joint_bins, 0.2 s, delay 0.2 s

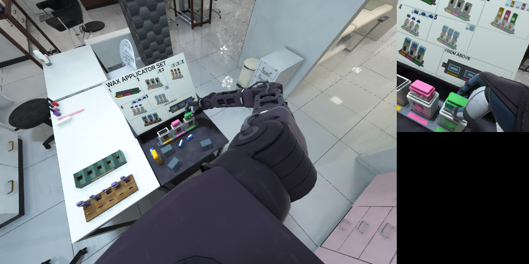R joints 31 63 -67 77 84 -12 24, 484 -337 142, 8 42 -90, 98 -21 -1, 20, tips 13 19 105, 20 51 106, 5 52 105, -8 34 50, -18 34 45. Torso joints 815. Base. Head -44 61. Camera 98 -49 783, 35 -33 -88, -69 -72 0

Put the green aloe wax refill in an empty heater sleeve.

127 127 129 126 132 128 124 18 128 128 128 128 128 128 128 128 128 128 128 128 128 128 128 128 128 128 128 128 128
